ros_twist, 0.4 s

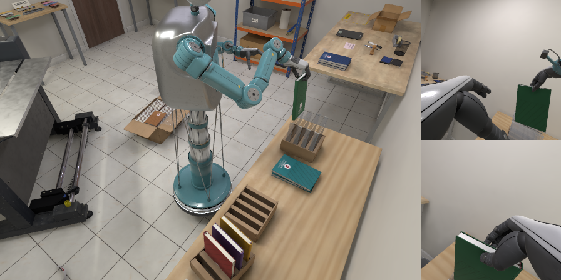R 538 -14 422, 34 18 -92, 88 -42 24, 11, tips 16 33 124, 24 60 125, 6 59 125. L 336 207 372, 47 -78 -41, -88 -35 -33, 96, tips 15 12 123, 21 -106 124, 4 -106 125. Base. Camera 243 -1186 1093, -10 71 -70, 99 12 -2

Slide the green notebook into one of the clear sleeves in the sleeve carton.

right_twist: {linear: {x: -0.011, y: 0.028, z: -0.005}, angular: {x: 0.00, y: 0.00, z: 0.00}}
right_gripper: {position: 0.000}
right_thumb: {thumb_x: 0.000, thumb_y: 0.000, thumb_z: 0.000}
right_index: {index_x: 0.000, index_y: 0.000, index_z: 0.000}
right_middle: {middle_x: 0.000, middle_y: 0.000, middle_z: 0.000}
left_twist: {linear: {x: 0.000, y: 0.000, z: 0.000}, angular: {x: 0.00, y: 0.00, z: 0.00}}
left_gripper: {position: 0.096}
left_thumb: {thumb_x: 0.000, thumb_y: 0.000, thumb_z: 0.000}
left_index: {index_x: 0.000, index_y: 0.000, index_z: 0.000}
left_middle: {middle_x: 0.000, middle_y: 0.000, middle_z: 0.000}
cmd_vel: {linear: {x: 0.000, y: 0.000}, angular: {z: 0.000}}
